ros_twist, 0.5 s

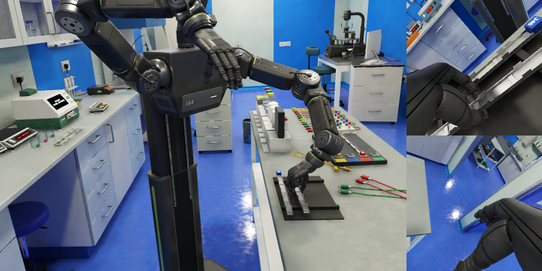R 507 -274 482, 0 0 -100, 100 0 0, 81, tips 13 -10 103, 18 89 104, 3 90 105, -11 90 102, -24 88 86. L 443 135 29, 0 0 -100, 72 69 0, 14, tips 13 -24 104, 20 -51 105, 5 -51 105, -9 -34 49, -18 -33 44. Base. Camera 1050 -807 614, -72 62 -32, 67 74 -6

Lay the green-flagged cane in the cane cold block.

right_twist: {linear: {x: 0.000, y: 0.000, z: 0.000}, angular: {x: 0.00, y: 0.00, z: 0.00}}
right_gripper: {position: 0.081}
right_thumb: {thumb_x: 0.000, thumb_y: 0.000, thumb_z: 0.000}
right_index: {index_x: 0.000, index_y: 0.000, index_z: 0.000}
right_middle: {middle_x: 0.000, middle_y: 0.000, middle_z: 0.000}
right_ring: {ring_x: 0.000, ring_y: 0.000, ring_z: 0.000}
right_little: {little_x: 0.000, little_y: 0.000, little_z: 0.000}
left_twist: {linear: {x: -0.007, y: 0.082, z: 0.082}, angular: {x: -0.01, y: 0.00, z: 0.57}}
left_gripper: {position: 0.001}
left_thumb: {thumb_x: 0.000, thumb_y: 0.000, thumb_z: 0.000}
left_index: {index_x: 0.000, index_y: 0.000, index_z: 0.000}
left_middle: {middle_x: 0.000, middle_y: 0.000, middle_z: 0.000}
left_ring: {ring_x: 0.000, ring_y: 0.000, ring_z: 0.000}
left_little: {little_x: -0.001, little_y: -0.002, little_z: -0.002}
cmd_vel: {linear: {x: 0.000, y: 0.000}, angular: {z: 0.000}}
